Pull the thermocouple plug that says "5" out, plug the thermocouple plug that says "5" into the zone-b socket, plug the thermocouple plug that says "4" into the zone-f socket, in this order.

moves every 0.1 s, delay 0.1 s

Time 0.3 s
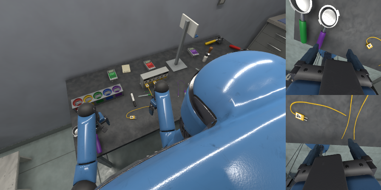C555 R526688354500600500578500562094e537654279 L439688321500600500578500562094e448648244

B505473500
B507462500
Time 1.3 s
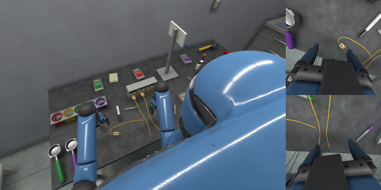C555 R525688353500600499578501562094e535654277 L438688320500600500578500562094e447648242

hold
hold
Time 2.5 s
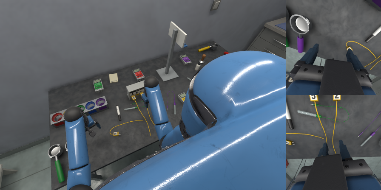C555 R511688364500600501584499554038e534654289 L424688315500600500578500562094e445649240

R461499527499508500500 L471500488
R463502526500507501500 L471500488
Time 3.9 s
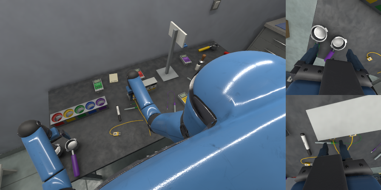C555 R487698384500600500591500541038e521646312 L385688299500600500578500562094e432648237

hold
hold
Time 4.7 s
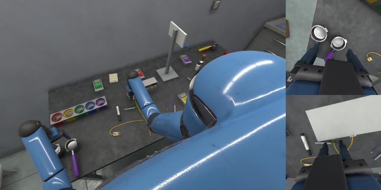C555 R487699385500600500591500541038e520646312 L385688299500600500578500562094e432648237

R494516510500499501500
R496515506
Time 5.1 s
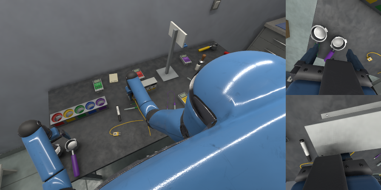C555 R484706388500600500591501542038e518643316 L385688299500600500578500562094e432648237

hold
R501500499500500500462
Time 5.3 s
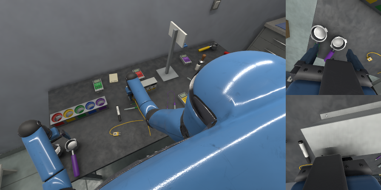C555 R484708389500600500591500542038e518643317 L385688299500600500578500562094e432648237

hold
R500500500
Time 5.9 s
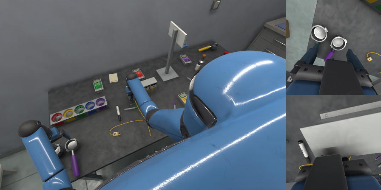C555 R484708389500600499591500542024e518643317 L385688299500600500578500562094e432648237

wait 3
R499499500
hold
hold
R501499496
R503499492
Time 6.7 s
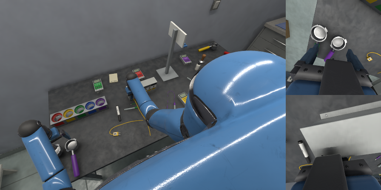C555 R484708388500600500591500541024e518644316 L385688299500600500578500562094e432648237

R505499487
R506499483
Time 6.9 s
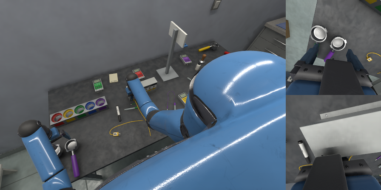C555 R485708387499600501591500541024e519644314 L385688298500600500578500562094e432648236

R507499482
R507499484
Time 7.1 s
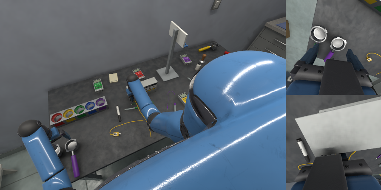C555 R486708384500600500591500541024e520645312 L385688298500600500578500562094e432648236

R508499489
R511501494
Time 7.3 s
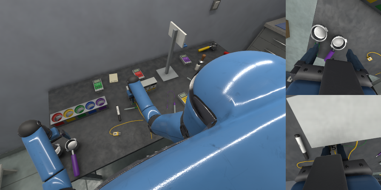C555 R488707382500600500591500542024e521647310 L385688299500600500578500562094e432648238

R517501502
R521501508
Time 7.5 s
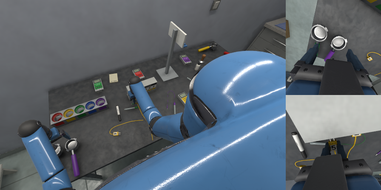C555 R490708381500600500591500542024e522648309 L385688299500600500578500562094e432648237

R516500509
R508499508
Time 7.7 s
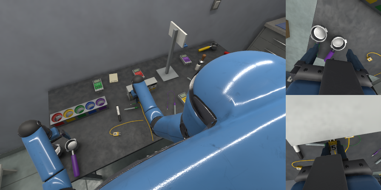C555 R495708383500600499591501542024e524648308 L385688299500600500578500562094e432648236

R503499505
hold
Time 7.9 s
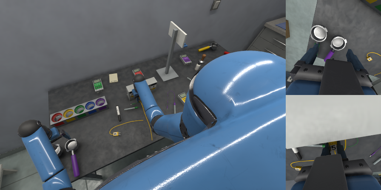C555 R496708385500600499591501542024e524647310 L385688299500600500578500562094e432648237

hold
hold
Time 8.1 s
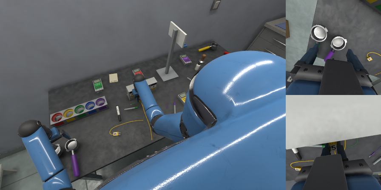C555 R496708385500600500591500542024e524647310 L385688299500600500578500562094e432648237

hold
hold
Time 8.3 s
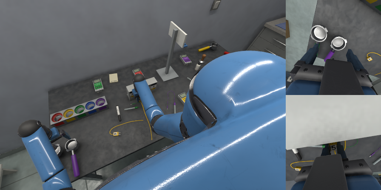C555 R496708385500600499591500542024e524647310 L385688299500600500578500562094e432648237

hold
R499499503499500500500
R497499506
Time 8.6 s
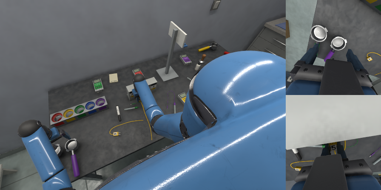C555 R496708385500600500591500542024e524647310 L385688299500600500578500562094e432648237

R496500508
R497500508
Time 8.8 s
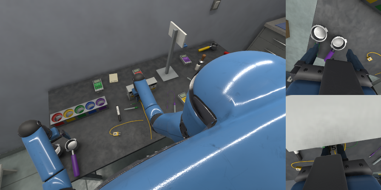C555 R495708387500600498591501542024e523646313 L385688299500600500578500562094e432648237

R497499508
R497500507
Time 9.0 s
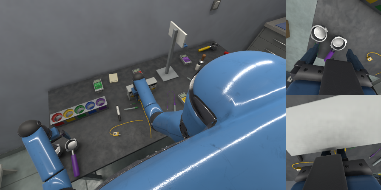C555 R495708388500600499591501542024e523645314 L385688299500600500578500562094e432648237

R496499508
R495499510
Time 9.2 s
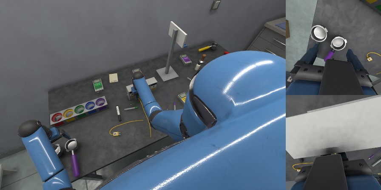C555 R494708390500600498591501542024e522644317 L385688299500600500578500562094e432648237

R495500511
R495500512
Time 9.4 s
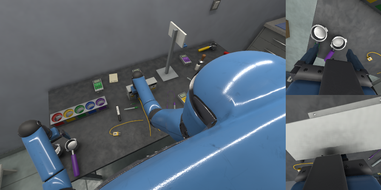C555 R493708391500600498591501542024e521643318 L385688299500600500578500562094e432648237

R494500514
R493500516
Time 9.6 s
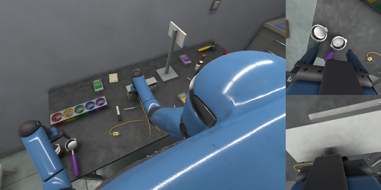C555 R493708393501600497591501542024e520642321 L385688299500600500578500562094e432648238

R494500513
R495500512
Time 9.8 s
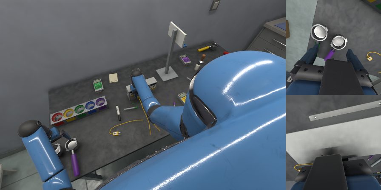C554 R492708394501600496591501542024e519641323 L385687300500600500578500562094e431648238

R496500509
R498500505
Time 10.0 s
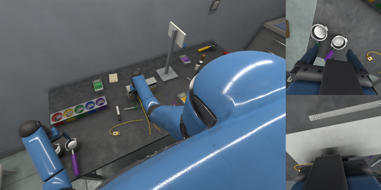C554 R492708394501600496591501542024e519641323 L385687300500600500578500562094e431648238

R499500501
R500499499
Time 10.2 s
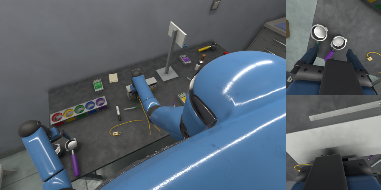C555 R492708393501600498591501541024e520642320 L385688299500600500578500562094e432648237

R501499498
R501499497
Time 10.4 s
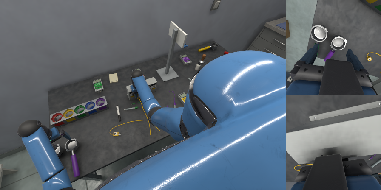C555 R493708392500600498591501541024e521643318 L385688299500600500578500562094e432648236

hold
hold
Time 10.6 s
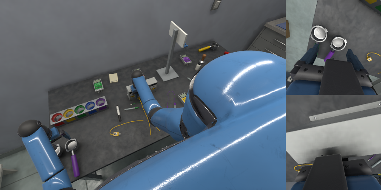C555 R493708392500600499591501541024e521643318 L385688299500600500578500562094e432648236

R500499499
R499499500500500500510
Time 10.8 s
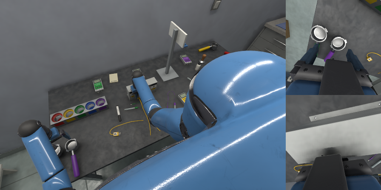C555 R493708392500600499591501541024e521643318 L385688299500600500578500562094e432648236

R499499500500500500503
hold
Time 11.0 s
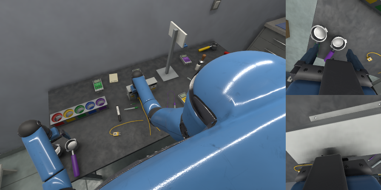C555 R493708393500600499591500541024e521643319 L385688299500600500578500562094e432648237

hold
hold
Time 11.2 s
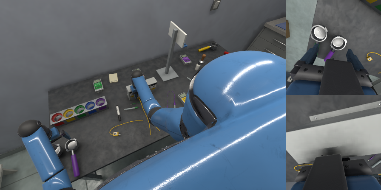C555 R492708392500600498591501542034e521643319 L385688299500600500578500562094e432648237

hold
hold
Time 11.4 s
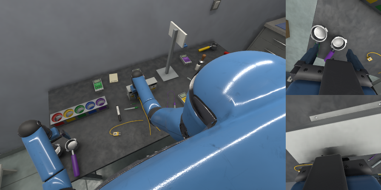C555 R493708393500600499591501541027e521643319 L385688299500600500578500562094e432648237

hold
hold
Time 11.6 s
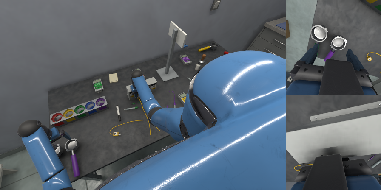C555 R493708393500600499591501541027e521643319 L385688299500600500578500562094e432648237

R500491499
R501482498500501500509
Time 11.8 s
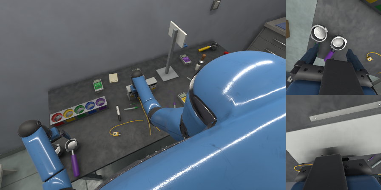C555 R493707392500600499591501541027e521643319 L385688299500600500578500562094e432648237

R504478491500506500500
R507477483500512500500
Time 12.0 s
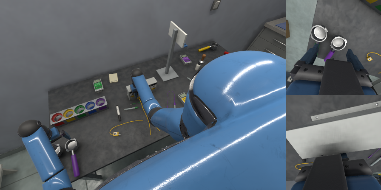C555 R493704392500600499591501541027e521643318 L385688299500600500578500562094e432648237

R505480478500516500500
R500486474500518500500
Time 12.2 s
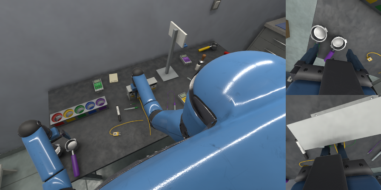C555 R494698387500600499595501530035e523646312 L385688299500600500578500562094e432648237

R491493472499519500500
R485497472499519499500
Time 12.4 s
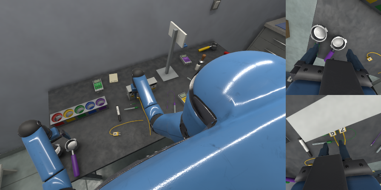C555 R494695382499600499599501516036e524648308 L385688299500600500578500562094e432648237

R481499472500519499500
R480500472500519500500
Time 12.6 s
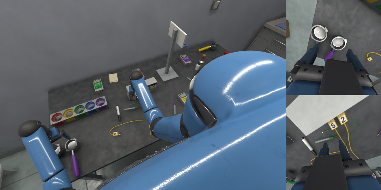C555 R490695375500600499600500501036e523650304 L385688299500600500578500562094e432648237

R481500472500519501500
R481500471499519500500
